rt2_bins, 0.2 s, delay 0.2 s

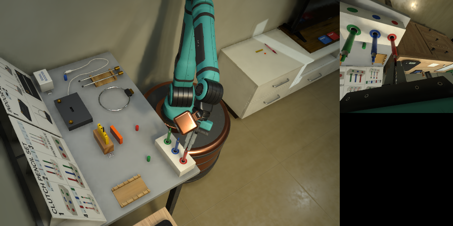R 351 447 159, 49 38 -79, -60 80 0, 4. Camera 827 902 1152, -39 -49 -78, -86 49 12

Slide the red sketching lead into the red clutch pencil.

0 128 128 128 128 128 128 254
